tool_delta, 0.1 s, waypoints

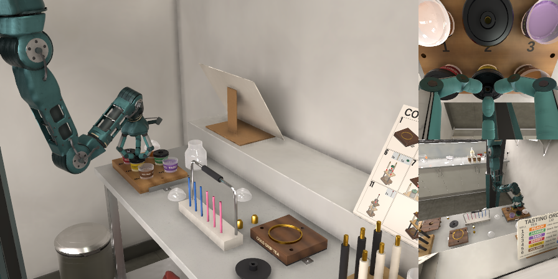R -275 662 1550, -3 100 -1, 1 -1 -100, 22, tips 0 -19 137, 17 10 136, -17 10 136. Base. Camera 736, -1 36 93, 100 3 0

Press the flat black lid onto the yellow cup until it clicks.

R499499503501502500498t500500500i499500500m501500500 B500500500
